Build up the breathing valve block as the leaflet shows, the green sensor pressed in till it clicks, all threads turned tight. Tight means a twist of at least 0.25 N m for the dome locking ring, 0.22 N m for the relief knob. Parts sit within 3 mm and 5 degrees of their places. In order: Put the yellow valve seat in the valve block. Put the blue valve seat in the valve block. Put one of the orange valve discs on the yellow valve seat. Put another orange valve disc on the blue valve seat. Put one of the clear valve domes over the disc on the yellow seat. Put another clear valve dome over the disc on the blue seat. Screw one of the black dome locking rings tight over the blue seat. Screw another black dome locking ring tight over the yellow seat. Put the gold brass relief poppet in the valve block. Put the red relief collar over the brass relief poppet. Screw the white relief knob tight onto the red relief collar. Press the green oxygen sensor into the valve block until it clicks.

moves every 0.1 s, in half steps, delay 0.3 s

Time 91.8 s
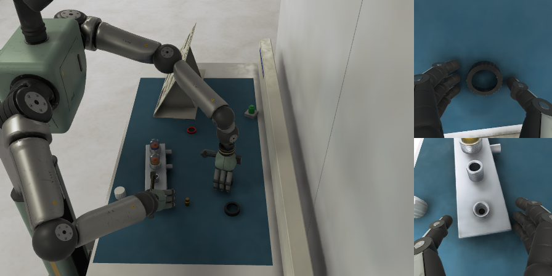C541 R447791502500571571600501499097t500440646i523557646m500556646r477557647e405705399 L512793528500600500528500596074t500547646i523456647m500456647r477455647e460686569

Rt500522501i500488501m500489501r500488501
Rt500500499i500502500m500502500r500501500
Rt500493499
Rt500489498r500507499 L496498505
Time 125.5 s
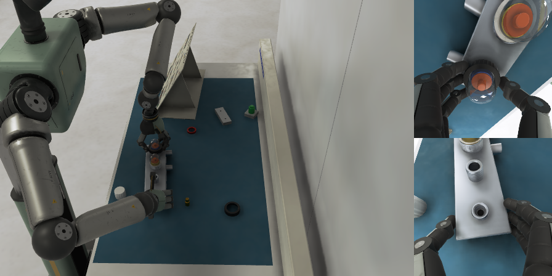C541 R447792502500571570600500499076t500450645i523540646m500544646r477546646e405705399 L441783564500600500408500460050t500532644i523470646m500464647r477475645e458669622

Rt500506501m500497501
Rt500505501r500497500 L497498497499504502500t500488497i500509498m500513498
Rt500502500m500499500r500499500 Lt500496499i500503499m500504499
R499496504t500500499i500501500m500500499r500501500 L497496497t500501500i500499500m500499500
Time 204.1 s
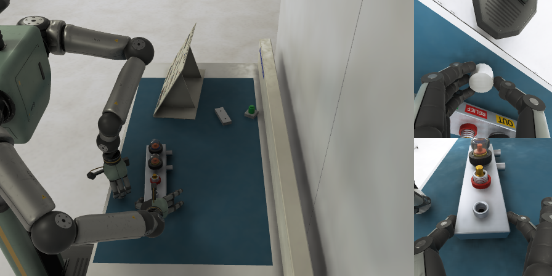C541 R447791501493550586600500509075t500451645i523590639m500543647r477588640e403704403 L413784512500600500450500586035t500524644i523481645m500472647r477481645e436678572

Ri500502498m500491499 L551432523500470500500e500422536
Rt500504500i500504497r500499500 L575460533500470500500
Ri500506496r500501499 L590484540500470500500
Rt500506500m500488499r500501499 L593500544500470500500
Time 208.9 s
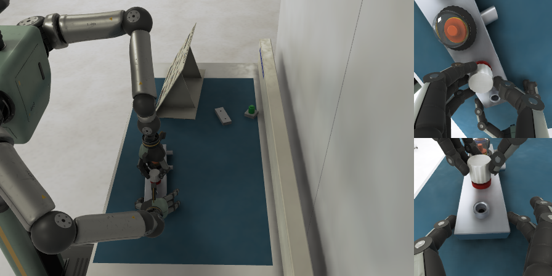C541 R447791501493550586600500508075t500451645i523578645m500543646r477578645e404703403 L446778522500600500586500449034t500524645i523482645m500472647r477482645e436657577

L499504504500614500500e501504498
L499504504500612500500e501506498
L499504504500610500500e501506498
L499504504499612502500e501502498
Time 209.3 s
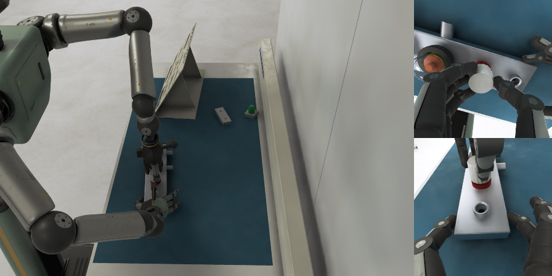C541 R447791501493550586600500508075t500451645i523578645m500543646r477578645e404703402 L446778521500600500519500402034t500524645i523483645m500472647r477482645e436656576

L499504504499612502500e501508503
L499504504500612500500
L499504504498606499500
L499504504500566500500
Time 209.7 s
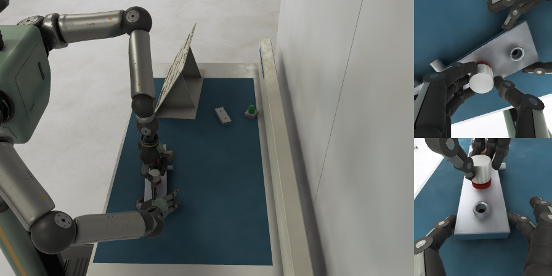C541 R447791501493550586600500508075t500451645i523578645m500543646r477578645e404703403 L445778522500600500440500420034t500525645i523483645m500473647r477482645e436656576

L499502504500526500500
hold
hold
Rt500514499i500502499m500474496r500501499 L499504502t500493498m500509498
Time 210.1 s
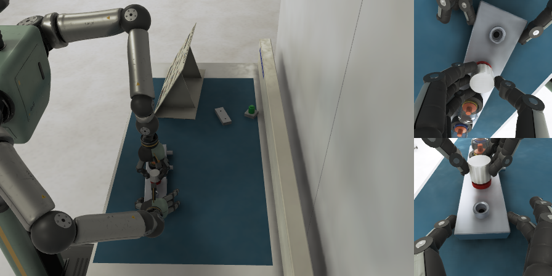C541 R447791501493550586600500508075t500451645i523578645m500544646r477578645e404703403 L445778522500600500405500467034t500525645i523483645m500473647r477482645e436653574

Rt500526497i500504498m500459489r500503498 Lt500498499m500503499
Rt500536493i500503499m500447480r500502499 Lt500501500m500499500
Ri500501500m500447480 Li500499500r500499500
Ri500498501m500447480r500499501 Li500498500m500499500r500498500
Rr500498501 Lt500501500m500499500
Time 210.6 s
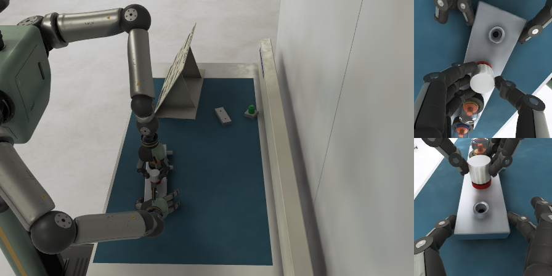C541 R447791501493550586600500508073t500452645i523580644m500543646r477580644e404703403 L445778522500600500405500468035t500526645i523483645m500473647r477482645e436653574

Ri500498501 Lt500503500i500496500m500497500r500496500
Lt500506500i500490501m500494500r500490501
Lt500510500i500487501m500491500r500487501
Lt500506500i500489501m500494500
Lm500498500
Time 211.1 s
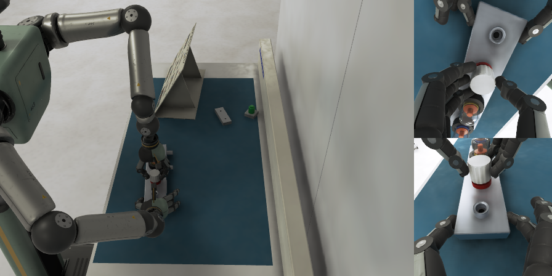C541 R447791501492550586600500509073t500452645i523579645m500543646r477579645e404703403 L445778522500600500405500468039t500528645i523480645m500471647r477480645e436653574

Lm500501500r500497500
L497498503500492500500i500498500m500502500
L497498501500456500500
L499500502500416500500
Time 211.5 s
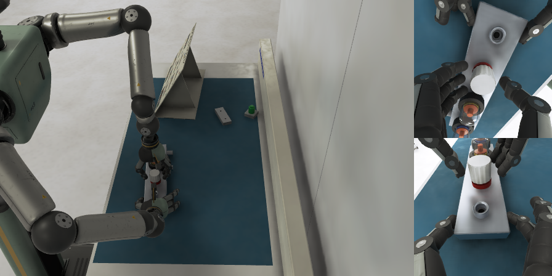C541 R447791501492550586600500509073t500452645i523578645m500542646r477578645e404703403 L445778522500600500405500468053t500535645i523468646m500464647r477468646e436653574

L499500502501396498500
L499498502501392498500
L500498500499394497500
L499498502501392498500
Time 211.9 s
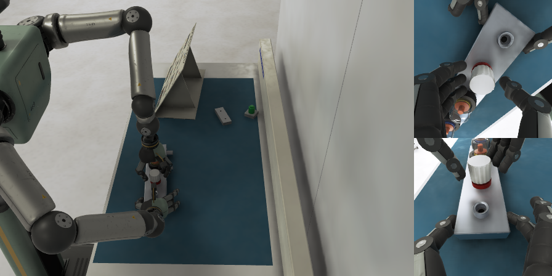C541 R447791501492550586600500509073t500452645i523578645m500542646r477578645e404703403 L445778522500600500420500440052t500536645i523466646m500466647r477467646e436656576

L499500502500394500500
L499500502500392500500
L499500504501392498500
L499498504501394498500e499524510
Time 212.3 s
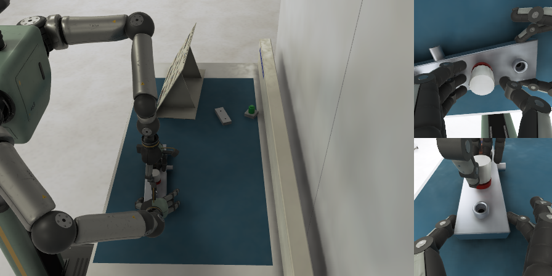C541 R447791501492550586600500509073t500452645i523578645m500542646r477578645e404703403 L446778522500600500488500401052t500536645i523466646m500466647r477467646e437664581

L499498504501394498500
L499498504501392498500
L496500505500392500500
L499498504500392500500
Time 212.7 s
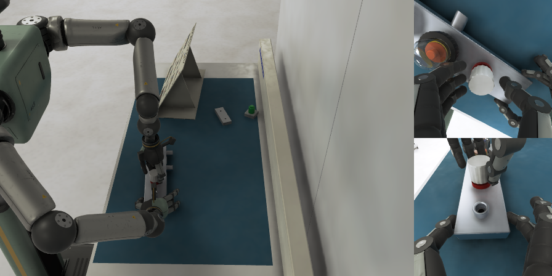C541 R447791501492550586600500509073t500452645i523578645m500542646r477578645e404703403 L446778522500600500564500423052t500536645i523466646m500466647r477467646e437670585

L497500503501394498500
L497500503501392498500e501506498
L497498503501392498500e502494501
L497496503501392498500e502488501
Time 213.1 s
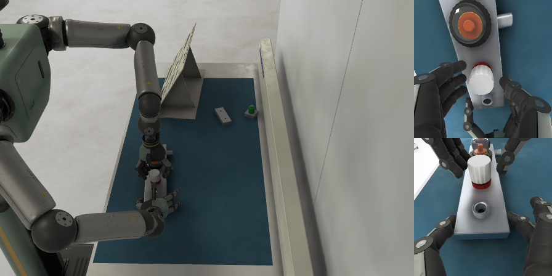C541 R447791501492550586600500509073t500452645i523578645m500542646r477578645e404703403 L446778522500600500600500493052t500536645i523466646m500466647r477467646e436677588

L495498502500392500500
L495498502500392500500e499498502
L495500502500392500500e500496500
L496498501501392498500e500500500
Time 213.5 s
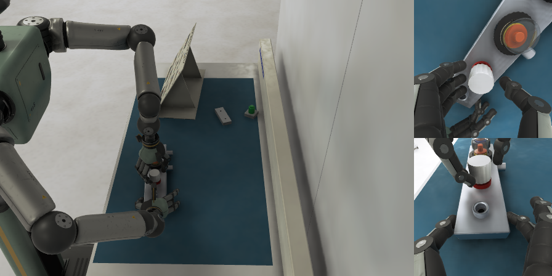C541 R447791501492550586600500509073t500452645i523578645m500542646r477578645e404703402 L446778523500600500574500567052t500536645i523466646m500466647r477467646e436677588

L496498501501390498500e500500500
L496498501500400500500
L497498501500436500500
L497500503
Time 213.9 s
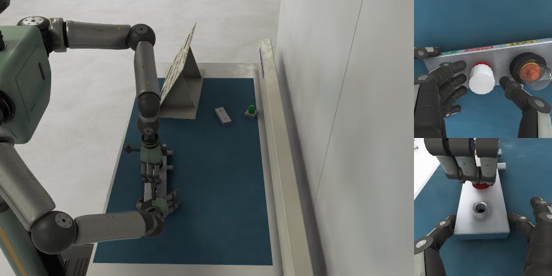C541 R447791501492550586600500509073t500452645i523578645m500542646r477578645e404703402 L446779523500600500502500600052t500536645i523466646m500466647r477467646e436677588

hold
hold
Lt500498500i500502500m500502500r500501500
Lt500494500i500505500m500506500r500505500
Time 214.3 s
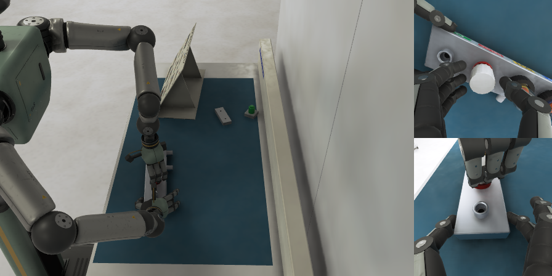C541 R447791501492550586600500509073t500452645i523578645m500542646r477578645e404703402 L446778523500600500455500589052t500536645i523466646m500466647r477467646e436679589

Lt500491500i500508500m500509500r500508500
Lt500489500i500510500m500511500r500511500
Lm500503499r500507500
Lt500498499i500499500m500501499r500499500
Lt500496497i500498499m500503498r500498499
